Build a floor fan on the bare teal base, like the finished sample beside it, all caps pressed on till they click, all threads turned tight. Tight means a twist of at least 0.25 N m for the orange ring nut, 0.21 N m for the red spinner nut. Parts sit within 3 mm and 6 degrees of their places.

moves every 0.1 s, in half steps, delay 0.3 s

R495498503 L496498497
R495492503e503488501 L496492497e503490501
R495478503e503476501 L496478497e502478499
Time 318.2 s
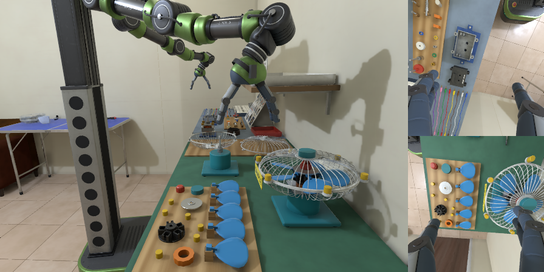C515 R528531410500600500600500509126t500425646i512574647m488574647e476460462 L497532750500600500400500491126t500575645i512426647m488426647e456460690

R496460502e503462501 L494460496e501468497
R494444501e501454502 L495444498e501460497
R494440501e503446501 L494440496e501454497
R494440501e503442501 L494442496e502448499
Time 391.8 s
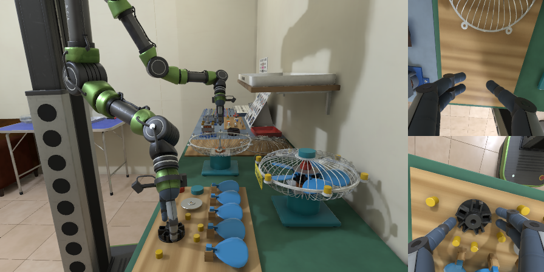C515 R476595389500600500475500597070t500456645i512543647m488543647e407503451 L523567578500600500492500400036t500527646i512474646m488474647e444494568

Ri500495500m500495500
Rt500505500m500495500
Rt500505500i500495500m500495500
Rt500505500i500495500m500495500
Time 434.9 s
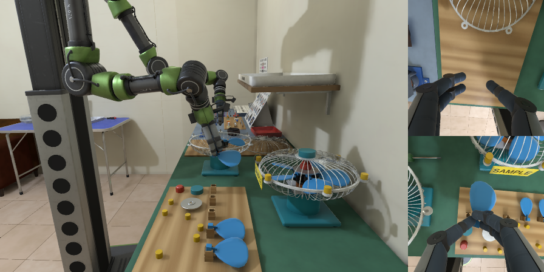C515 R509558442530595494501493400000t500491644i512502644m488512647e408503447 L522567578500600500492500400036t500527646i512474646m488474647e444494568

R530492644520546499500
R530506639518544500500
R528520625516540501500
R524532604513532500500
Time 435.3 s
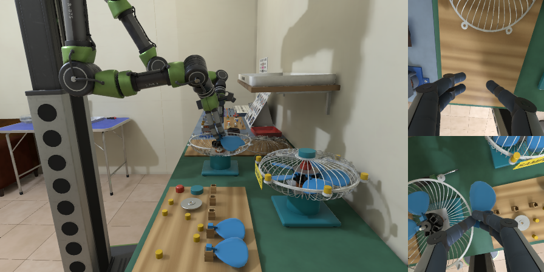C515 R515554467527596495473503404000t500491644i512502644m488512647e408503444 L523567578500600500492500400036t500527646i512474646m488474647e444494568

R517540572509524500500
R509538545506514499500
R504526521
Rt500504499i500501501m500491497
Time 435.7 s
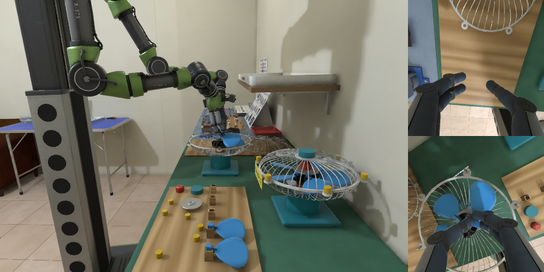C515 R519558486525597497453510412000t500491644i512502644m488512647e414504445 L523567578500600500492500400036t500527646i512474646m488474647e444494568

R498502501t500501500i500503501m500493497
hold
hold
Rt500503499m500494498
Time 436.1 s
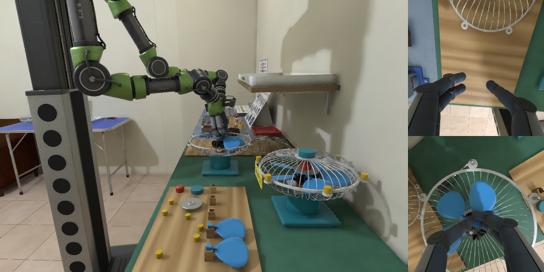C515 R520562489526597498451511414000t500490645i512502644m488512647e415504445 L522567578500600500492500400036t500527646i512474646m488474647e444494568

R499498498500502500500
R497498499496508497500
R498498501490516494500
R498498501487520493500
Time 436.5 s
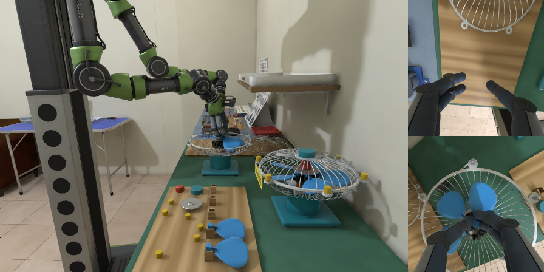C515 R520562489526597498451511414002t500489645i512504645m488512647e415504445 L522567578500600500492499400036t500527646i512474646m488474647e444494568

R498496501488520490500
R498500501
R497508499
R499512498499502498500
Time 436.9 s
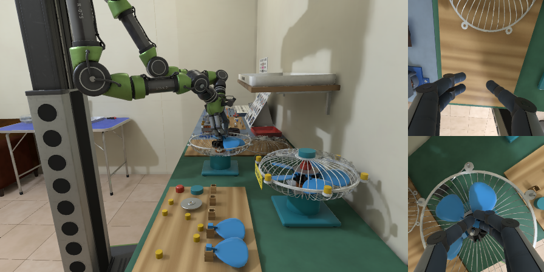C515 R520562489528595490443508419002t500489645i512504645m488512647e415504445 L522567578500600500492500400036t500527646i512474646m488474647e444494568

R499512498
R499510498
R497508499
R495504496500502500500
